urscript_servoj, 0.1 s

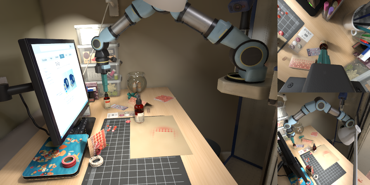R joints 61 50 1 73 -1 57 -62, 485 -698 114, -1 0 -100, 4 -100 0, 0. Torso joints 614. Camera 953 97 387, -63 -71 -31, -74 68 -5
servoj([1.0583, 0.8776, 0.0170, 1.2756, -0.0242, 0.9904, -1.0736])
rq_move(255)
set_torso([0.614])

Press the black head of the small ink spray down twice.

servoj([1.0574, 0.9037, 0.0167, 1.2954, -0.0259, 0.9510, -1.0709])
rq_move(254)
